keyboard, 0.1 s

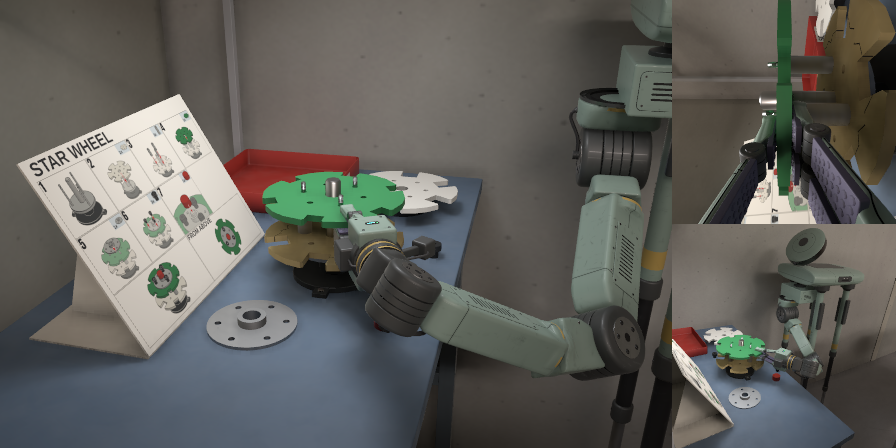R 14 383 919, -24 0 97, 0 100 0, 10. Base. Camera 1380, -1 39 92, 100 1 0

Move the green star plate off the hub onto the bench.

> r6 x9
